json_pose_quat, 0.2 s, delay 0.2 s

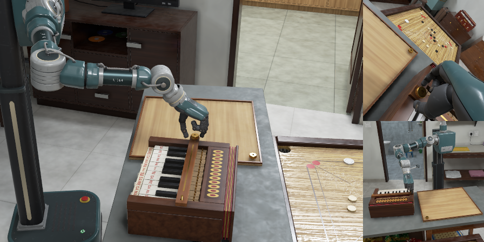R 536 -501 149, 0 0 -100, 100 -4 0, 20, tips 15 22 125, 15 72 126, 7 44 74, -10 40 66, -21 39 59. Base. Camera 310 -1855 960, 12 86 -49, 99 -12 2
{"arm": {"position": [0.536, -0.501, 0.149], "rotation": [0.000, -0.721, -0.693, -0.001], "gripper": 0.020, "thumb": [0.015, 0.022, 0.125], "index": [0.015, 0.072, 0.126], "middle": [0.007, 0.044, 0.074], "ring": [-0.010, 0.040, 0.066], "little": [-0.021, 0.039, 0.059]}, "base": [0.000, 0.000, 0.000]}

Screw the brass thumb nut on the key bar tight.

{"arm": {"position": [0.536, -0.502, 0.149], "gripper": 0.021, "thumb": [0.014, 0.022, 0.124], "ring": [-0.010, 0.040, 0.065]}, "base": [0.000, 0.000, -0.001]}
